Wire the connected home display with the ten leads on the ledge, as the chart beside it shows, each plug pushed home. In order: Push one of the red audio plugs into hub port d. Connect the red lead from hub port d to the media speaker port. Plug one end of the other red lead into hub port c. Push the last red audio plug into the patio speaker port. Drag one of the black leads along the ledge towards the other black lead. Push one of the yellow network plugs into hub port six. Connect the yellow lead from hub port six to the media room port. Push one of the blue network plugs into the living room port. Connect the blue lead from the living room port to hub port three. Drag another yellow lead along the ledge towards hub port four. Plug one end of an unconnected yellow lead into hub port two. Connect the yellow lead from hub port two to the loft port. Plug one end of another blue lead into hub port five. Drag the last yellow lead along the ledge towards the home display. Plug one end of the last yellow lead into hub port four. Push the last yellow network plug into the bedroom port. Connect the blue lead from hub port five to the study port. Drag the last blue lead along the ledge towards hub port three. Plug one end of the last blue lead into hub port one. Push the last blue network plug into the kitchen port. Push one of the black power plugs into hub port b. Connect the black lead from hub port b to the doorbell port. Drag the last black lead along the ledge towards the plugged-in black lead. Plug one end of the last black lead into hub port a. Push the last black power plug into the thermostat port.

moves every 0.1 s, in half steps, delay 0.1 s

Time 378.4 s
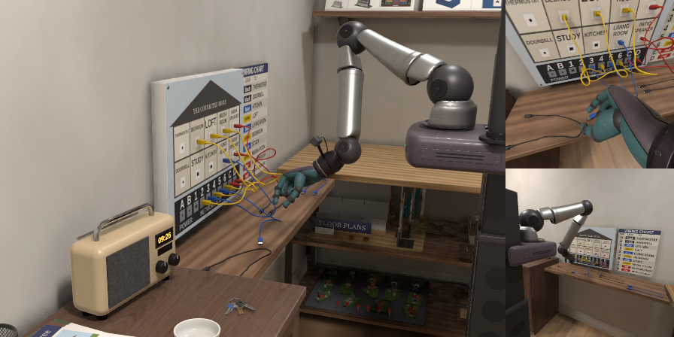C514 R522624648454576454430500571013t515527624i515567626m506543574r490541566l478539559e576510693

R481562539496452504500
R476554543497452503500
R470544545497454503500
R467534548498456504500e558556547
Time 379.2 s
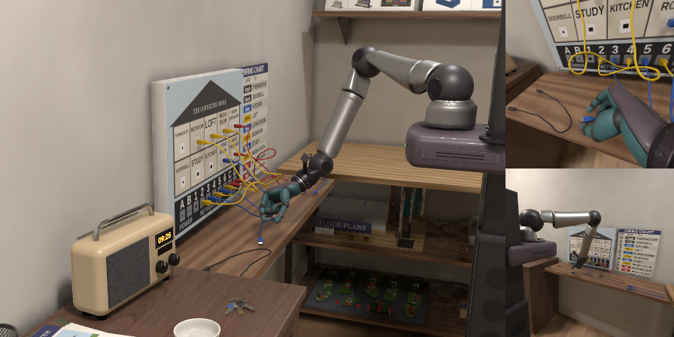C514 R513639662481573434404499526013t515527624i515567626m506543574r490541566l478539559e588526705

R467516535497462500500
R472512525497468500500
R476510518497472500500
R484512509499478499500
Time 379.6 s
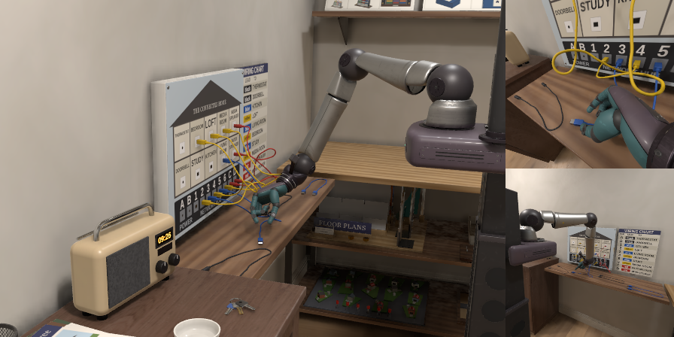C514 R508641667495572431400500506014t515526625i515567626m506543574r490541566l478539559e577527698

R489512502500484500500
hold
R499504499
hold
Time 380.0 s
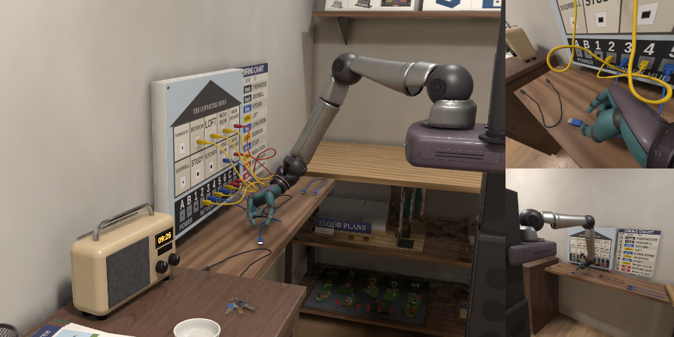C514 R507643667500572430400500499014t515526625i515567626m506543574r490541566l478539559e573530696

R501500499
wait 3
R501502486
R502508472501500499500
R502520460e496518498
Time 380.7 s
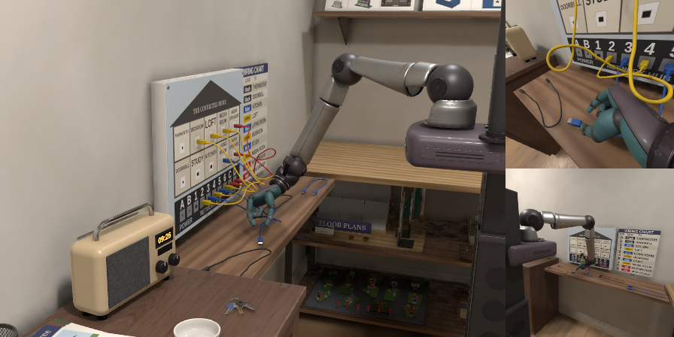C514 R507643666500572430400500499014t515526625i515567626m506543574r490541566l478539559e573530695

R502532460
R503538470
R502536482
R500528492
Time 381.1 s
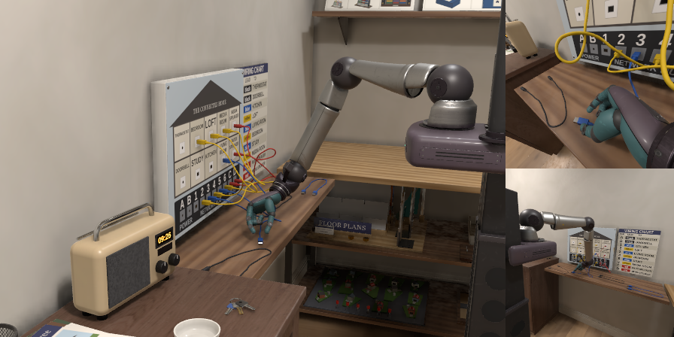C514 R507649660501572431400500499014t515526625i515567626m506543574r490541566l478539559e572535695

R502520496
R501512499
R501508499
hold
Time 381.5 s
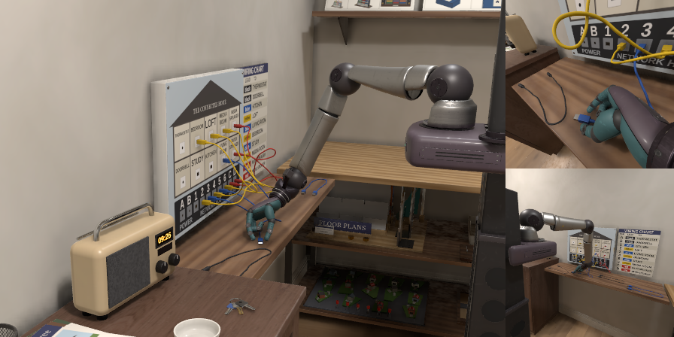C514 R507652660501572431400500499014t515526625i515567626m506543574r490541566l478539559e571538695

hold
hold
Rt500506500i501494500
hold
Ri501494500
